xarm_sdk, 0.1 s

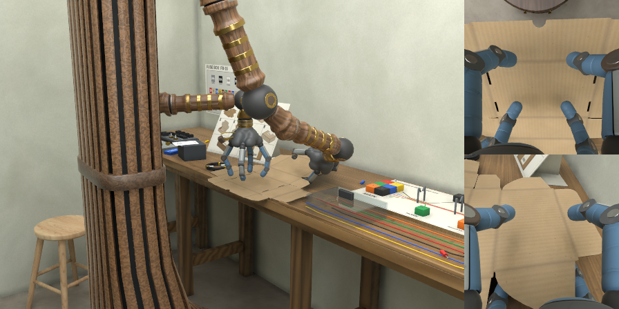R 664 -22 76, 24 89 -39, 82 -39 -40, 110, tips 0 -65 179, 64 0 179, 1 64 179, -63 0 179. L 408 50 58, 1 -3 -100, -71 71 -3, 106, tips 0 62 179, 62 0 179, 0 -63 179, -62 0 179. Base. Camera -650 -1582 594, 51 83 -23, 85 -52 -1
right.set_servo_cartesian([663.8, -22.2, 75.7, -133.8, -55.9, 23.6])
right.set_gripper_position(479)
right.move_thumb(0.0, -65.2, 179.1)
right.move_index(64.5, 0.0, 179.2)
right.move_middle(0.7, 64.4, 179.0)
right.move_ring(-62.5, -0.3, 178.6)
left.set_servo_cartesian([408.1, 50.4, 57.5, -178.5, -1.1, -134.9])
left.set_gripper_position(460)
left.move_thumb(0.0, 62.1, 178.9)
left.move_index(62.3, 0.4, 179.0)
left.move_middle(-0.1, -63.2, 178.7)
left.move_ring(-62.1, 0.2, 178.6)
base.move(0.0, 0.0, 0.0)

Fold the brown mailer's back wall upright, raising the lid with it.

right.set_servo_cartesian([665.1, -21.3, 74.1, -133.3, -55.5, 22.6])
right.set_gripper_position(475)
right.move_thumb(0.0, -65.1, 179.0)
right.move_index(64.9, 0.0, 179.3)
right.move_middle(0.8, 64.0, 179.1)
right.move_ring(-64.5, -0.4, 179.1)
left.set_servo_cartesian([415.2, 81.5, 71.3, -173.7, -6.2, -135.1])
left.set_gripper_position(419)
left.move_thumb(0.0, 58.6, 178.4)
left.move_index(58.0, 0.4, 178.5)
left.move_middle(-0.1, -59.1, 178.2)
left.move_ring(-58.2, 0.3, 178.0)
base.move(-0.1, 0.0, 0.0)
